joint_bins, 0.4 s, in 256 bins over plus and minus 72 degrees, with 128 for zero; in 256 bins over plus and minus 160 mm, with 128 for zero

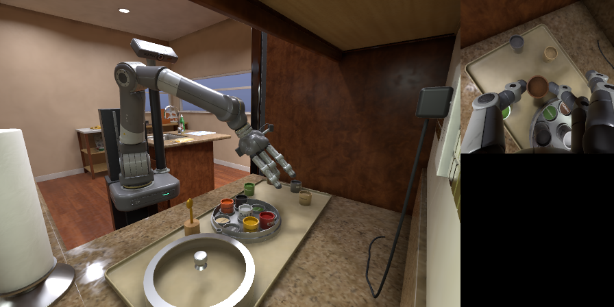R joints 11 15 46 103 -7 41 40, 579 352 120, 32 45 -84, 90 -41 13, 39, tips 0 -32 176, 30 99 174, 0 30 178, -30 100 174. Torso joints 634. Camera 1065 -210 371, -77 59 -24, 61 79 -1

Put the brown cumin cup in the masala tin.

149 147 138 111 123 151 80 40 128 128 128 128 126 129 128 128 128 128 126 129 128
